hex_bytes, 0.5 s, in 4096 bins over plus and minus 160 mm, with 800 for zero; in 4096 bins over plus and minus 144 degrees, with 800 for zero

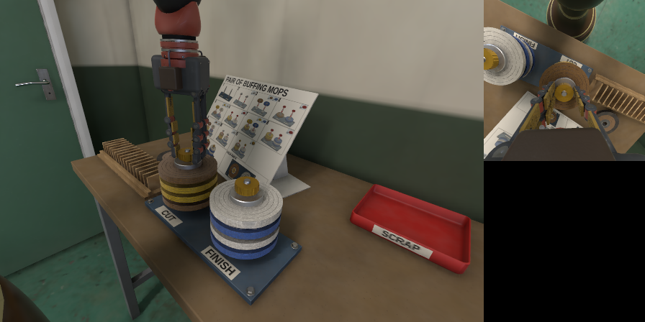R -108 191 437, 0 100 0, -96 0 28, 41. Base. Camera 344, 2 44 90, 100 -4 0

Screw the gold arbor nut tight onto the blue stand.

7FC8028008008016A7A6B800800800
